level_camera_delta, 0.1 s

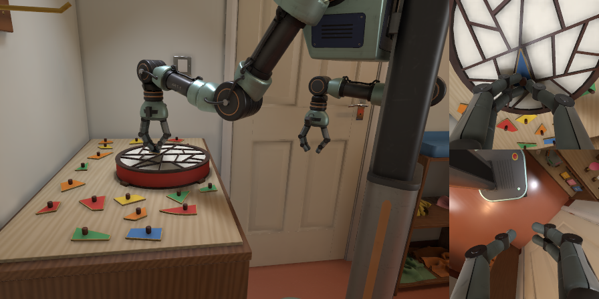R 347 307 1077, 0 100 0, -79 0 62, 25, tips 0 -22 146, 12 21 146, -12 21 146. L -216 272 921, 0 100 0, 97 0 -25, 3, tips 0 10 145, 12 -12 146, -12 -8 145. Base. Camera 382, 1 29 96, 100 -3 0

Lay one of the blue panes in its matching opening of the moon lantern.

R500500500500500500499t500500500i500500501m500500501 L501515498500502500497t500496498i500506497m500500500 B500500500
